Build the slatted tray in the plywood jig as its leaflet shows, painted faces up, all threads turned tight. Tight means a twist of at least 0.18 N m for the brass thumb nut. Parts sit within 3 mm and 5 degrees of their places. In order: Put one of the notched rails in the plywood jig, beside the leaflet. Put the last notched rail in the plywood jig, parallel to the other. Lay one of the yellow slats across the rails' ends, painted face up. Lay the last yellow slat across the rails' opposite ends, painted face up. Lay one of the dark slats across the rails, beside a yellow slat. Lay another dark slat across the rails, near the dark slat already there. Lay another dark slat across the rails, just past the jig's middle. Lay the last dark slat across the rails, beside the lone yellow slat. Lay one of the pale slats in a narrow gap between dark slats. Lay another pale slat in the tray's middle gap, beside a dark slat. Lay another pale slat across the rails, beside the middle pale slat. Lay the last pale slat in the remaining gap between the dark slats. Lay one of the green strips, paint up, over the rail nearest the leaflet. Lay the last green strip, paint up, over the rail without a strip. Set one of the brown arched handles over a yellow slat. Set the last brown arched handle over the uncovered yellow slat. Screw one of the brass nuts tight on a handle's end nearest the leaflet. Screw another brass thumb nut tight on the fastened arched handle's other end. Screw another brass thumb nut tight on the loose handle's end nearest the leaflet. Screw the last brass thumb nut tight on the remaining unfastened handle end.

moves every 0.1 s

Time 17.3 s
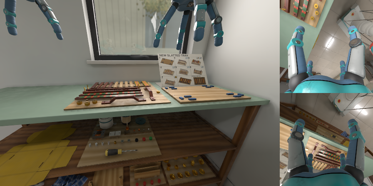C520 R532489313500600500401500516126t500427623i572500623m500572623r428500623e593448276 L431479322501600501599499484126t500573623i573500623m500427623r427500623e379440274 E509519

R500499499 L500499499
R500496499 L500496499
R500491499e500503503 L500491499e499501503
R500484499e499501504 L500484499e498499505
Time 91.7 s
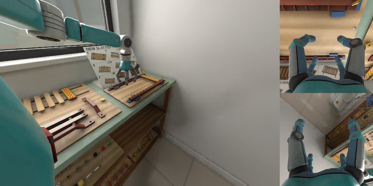C532 R576483283501600500426500567126t500427623i572500623m500572623r428500623e608458226 L484559385500600500505500400075t500544623i544500623m500456623r455500623e431491342 E542532

B458500499
B470500499
B483500499
hold
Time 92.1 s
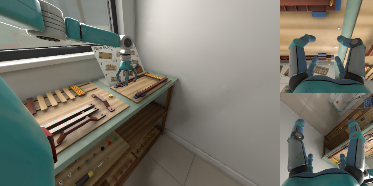C532 R576483283501600500426500567126t500427623i572500623m500572623r428500623e606458224 L484559385500600500505500400075t500544623i544500623m500456623r455500623e429491340 E542532

hold
hold
hold
hold
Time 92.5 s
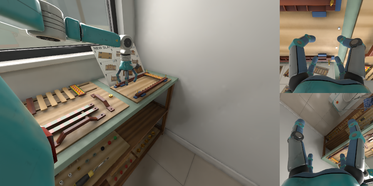C532 R576483283500600500426500567126t500427623i572500623m500572623r428500623e606458224 L484559385500600500505500400075t500544623i544500623m500456623r455500623e429491340 E542532

hold
hold
L494499499 B500500500
L486498498
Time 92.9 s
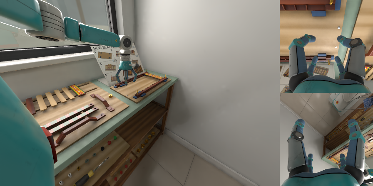C532 R576483283500600500426500567126t500427623i572500623m500572623r428500623e606458224 L482560384500600500505500400075t500544623i544500623m500456623r455500623e428491339 E542532

L473498496
L463498495
L449499494
L439499494
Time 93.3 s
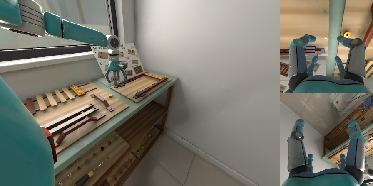C532 R576483283500600500426500567126t500427623i572500623m500572623r428500623e606458224 L468560383500600500505500400075t500544623i544500623m500456623r455500623e415487336 E542532

L433498493
L431498492
L431498492
L431499492
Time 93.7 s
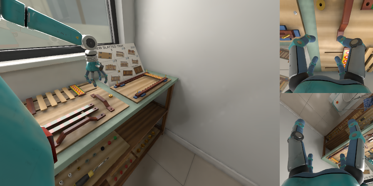C532 R576483283500600500426500567126t500427623i572500623m500572623r428500623e606458224 L435560380500600500505500400075t500544623i544500623m500456623r455500623e398477328 E542532

L433500493
L436503493
L447508494
L460513496
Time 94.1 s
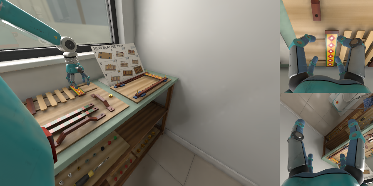C532 R576483283500600500426500567126t500427623i572500623m500572623r428500623e606458224 L413562378500600500505500400075t500544623i544500623m500456623r455500623e390468322 E542532

L478514497
L492512498
L499507499
hold
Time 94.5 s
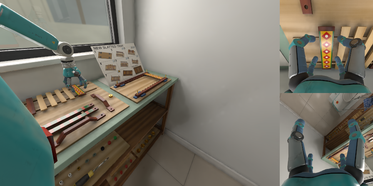C532 R576483283500600500426500567126t500427623i572500623m500572623r428500623e606458224 L407567377500600500505500400075t500544623i544500623m500456623r455500623e389471321 E542532

hold
hold
L498500501
L496502502
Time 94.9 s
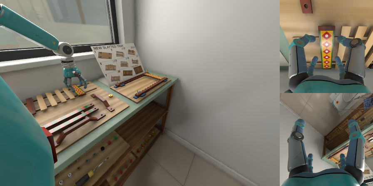C532 R576483283500600500426500567126t500427623i572500623m500572623r428500623e606458224 L407568378500600500505500400075t500544623i544500623m500456623r455500623e389471321 E542532

L494504504499499500500
L493507506
L494510506
L495512504
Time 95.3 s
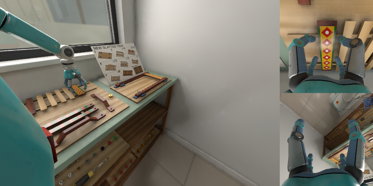C532 R576483283500600500426500567126t500427623i572500623m500572623r428500623e606458224 L404572380500600499506499400075t500544623i544500623m500456623r455500623e390476322 E542532

L497509502
L499505500
hold
L499500499
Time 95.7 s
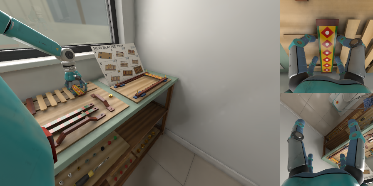C532 R576483283500600500426500567126t500427623i572500623m500572623r428500623e606458224 L404574381500600499506499400075t500544623i544500623m500456623r455500623e391479323 E542532

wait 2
Lt500496500i496500500m500504500r504500500
Lt500495500i495500500m500505500r505500500
Lt500495500m500505500r505500500
Lt500495500i495500500m500505500r505500500
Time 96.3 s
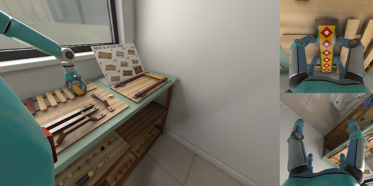C532 R576483283500600500426500567126t500427623i572500623m500572623r428500623e606458224 L404574381500600500506500400067t500540623i540500623m500459623r459500623e391479323 E542532

Lt500495500i495500500m500505500r505500500
Lt500498500m500505500r505500500
L500499500t500498500i496500500
Lt500492499i489500498m500511498r511500498
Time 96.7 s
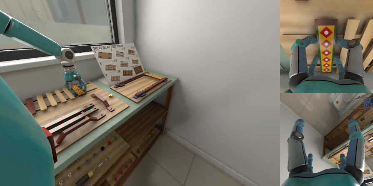C532 R576483283500600500426500567126t500427623i572500623m500572623r428500623e606458224 L404574381500600500506500400063t500538623i539500623m500462623r461500623e391479323 E542532

Lt500487497i482500495m500518495r518500495
Lt500487497i482500495m500518495r519500495
L500499499t500489497i486500496m500515496r515500496
L500496499i487500497r515500496
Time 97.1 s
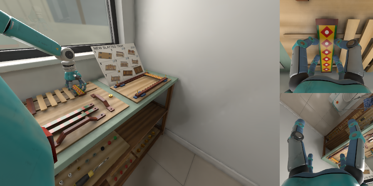C532 R576483283500600500426500567126t500427623i572500623m500572623r428500623e606458224 L404574381500600500506500400055t500534622i534500622m500465622r464500623e390479323 E542532

L500489499501500500500i485500496m500515495r517500495
L504476498t500491497
L512466496
L530467491
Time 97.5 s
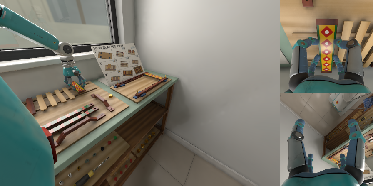C532 R576483283500600500426500567126t500427623i572500623m500572623r428500623e606458224 L406565380500600501506501400055t500534622i534500622m500466622r464500623e389471322 E542532

L548474486
L559485483
L564493482
L566497486
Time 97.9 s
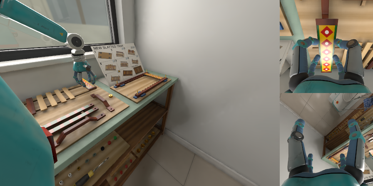C532 R576483283500600500426500567126t500427623i572500623m500572623r428500623e606458224 L429558373500600500506500400055t500534622i534500622m500466622r464500623e391468323 E542532

L568498492
L568499500
L568500506
L566500514
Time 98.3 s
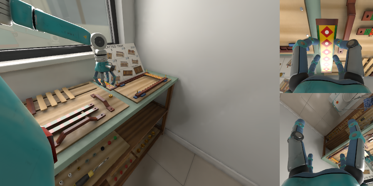C532 R576483283500600500426500567126t500427623i572500623m500572623r428500623e606458224 L459558372500600500506500400055t500534622i534500622m500466622r464500623e403481331 E542532

L564500520
L561502523
L557506522
L544514517
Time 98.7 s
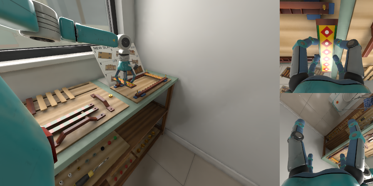C532 R576483283500600500426500567126t500427623i572500623m500572623r428500623e606458224 L485560381500600499506499400055t500534622i534500622m500466622r464500623e428492339 E542532

L529520511
L513520505
L504514502
L499507500
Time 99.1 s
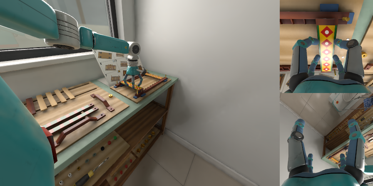C532 R576483283500600500426500567126t500427623i572500623m500572623r428500623e606458224 L494568384500600500506500400055t500534622i534500622m500465622r464500623e439497339 E542532

hold
hold
hold
hold
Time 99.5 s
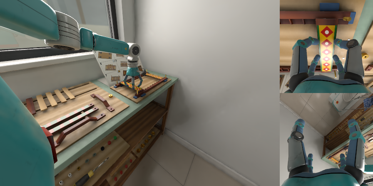C532 R576483283500600500426500567126t500427623i572500623m500572623r428500623e606458224 L493568385500600500506500400055t500534622i534500622m500465622r464500623e439498339 E542532

hold
L498500500500500499500
L497502500499499499500
L497503500
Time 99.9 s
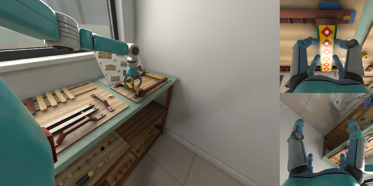C532 R576483283500600500426500567126t500427623i572500623m500572623r428500623e606458224 L493569385501600499507499400055t500534622i534500622m500465622r464500623e439498339 E542532

L499503499
L500503500
L501503500
L500503499
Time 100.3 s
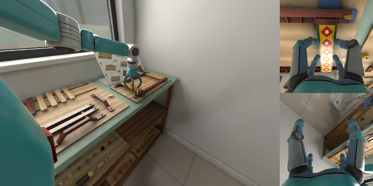C532 R576483283500600500426500567126t500427623i572500623m500572623r428500623e606458224 L493570385500600500507500400055t500534622i534500622m500465622r464500623e440499339 E542532

L498501497m500515496
L499501497499501499500t500499500
L500501496
L500501496499501499500
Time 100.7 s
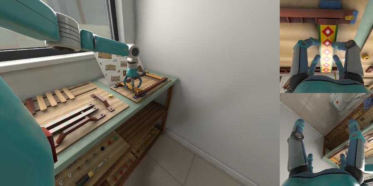C532 R576483283500600500426500567126t500427623i572500623m500572623r428500623e606458224 L493570385501600499508499400046t500525620i532500622m500466622r464500623e439499339 E542532

hold
hold
L499498499500500500500
hold
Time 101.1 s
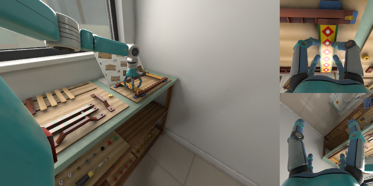C532 R576483283500600500426500567126t500427623i572500623m500572623r428500623e606458224 L493570385501600499508499400046t500525620i532500622m500466622r463500623e439499339 E542532

hold
Li497500499m500515496
hold
hold
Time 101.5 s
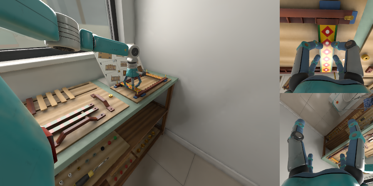C532 R576483283500600500426500567126t500427623i572500623m500572623r428500623e606458224 L493570385501600499508499400046t500525620i520500618m500466622r464500623e439499339 E542532

hold
hold
Li500500501
hold
